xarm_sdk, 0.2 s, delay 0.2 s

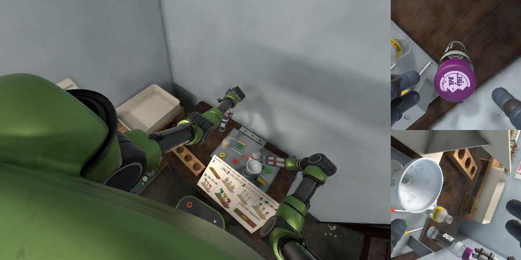R 516 -178 268, -14 83 -54, -36 47 81, 104, tips 0 -61 145, 12 60 147, -12 60 146. L 760 158 244, 0 -2 -100, 86 51 0, 76, tips 0 47 146, 12 -45 146, -12 -45 146. Base. Camera 95 33 1043, 45 26 -86, 50 -87 0
right.set_servo_cartesian([516.1, -178.2, 267.5, 123.8, 13.7, -161.7])
right.set_gripper_position(702)
right.move_thumb(0.0, -61.1, 145.3)
right.move_index(11.5, 60.1, 146.7)
right.move_middle(-11.5, 60.2, 146.4)
left.set_servo_cartesian([759.5, 158.3, 244.4, -179.7, 0.8, 120.5])
left.set_gripper_position(509)
left.move_thumb(0.0, 47.2, 145.7)
left.move_index(11.5, -45.4, 146.2)
left.move_middle(-11.5, -45.5, 146.3)
base.move(0.0, 0.0, 0.0)

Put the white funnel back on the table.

right.set_servo_cartesian([504.4, -156.2, 259.5, 158.6, 12.5, -126.7])
right.set_gripper_position(700)
right.move_thumb(0.0, -61.3, 145.2)
right.move_index(11.5, 60.0, 146.8)
right.move_middle(-11.5, 60.0, 146.2)
left.set_servo_cartesian([759.4, 158.5, 244.6, -179.7, 0.9, 120.5])
left.set_gripper_position(508)
left.move_thumb(0.0, 47.0, 144.8)
left.move_index(11.5, -45.7, 146.2)
left.move_middle(-11.5, -45.8, 146.3)
